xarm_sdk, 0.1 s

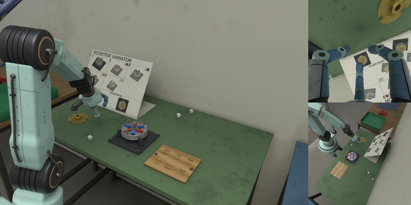R 404 140 939, 51 16 -84, 63 59 50, 44, tips 0 -30 146, 26 15 147, -26 15 147. Base. Camera -375 -585 1523, 78 43 -47, 49 -87 2
arm.set_servo_cartesian([403.6, 140.4, 938.7, 149.5, 11.9, 126.3])
arm.set_gripper_position(263)
arm.move_thumb(0.0, -30.0, 146.4)
arm.move_index(25.6, 14.9, 146.7)
arm.move_middle(-26.2, 15.2, 147.0)
base.move(0.0, 0.0, 0.0)

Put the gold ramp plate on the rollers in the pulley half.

arm.set_servo_cartesian([402.4, 193.3, 929.6, 151.6, 9.6, 131.3])
arm.move_index(25.7, 14.9, 146.6)
arm.move_middle(-26.3, 15.2, 146.9)
base.move(0.0, 0.2, 0.0)
